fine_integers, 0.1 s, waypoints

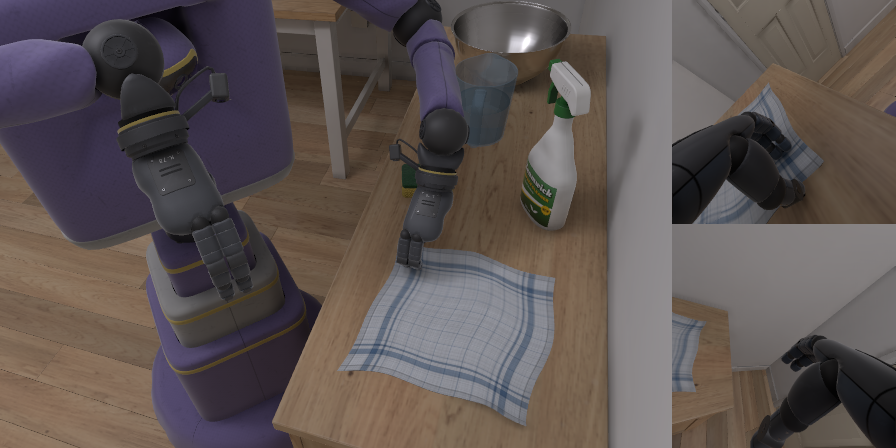R 504 0 1093, 0 0 -100, 100 0 0, 83, tips 17 -11 104, 26 92 107, 7 92 107. L 396 311 817, -5 6 -100, -66 74 8, 39, tips 17 -13 105, 26 -68 106, 7 -68 106. Camera 913 -23 1492, -67 25 -70, 44 89 -9
50383,-20,109324,22229,22197,7,8260,1667,-1082,10422,2632,9175,10656,718,9175,10656,39568,31146,81738,11117,-29104,-1163,3903,1673,-1299,10545,2632,-6762,10621,718,-6762,10621

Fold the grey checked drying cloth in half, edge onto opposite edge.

50358,-48,109343,22229,22206,-21,8260,1666,-1081,10422,2632,9174,10657,718,9174,10657,34248,31500,80993,11079,-29387,315,3858,1692,-1346,10554,2632,-6793,10660,718,-6764,10706
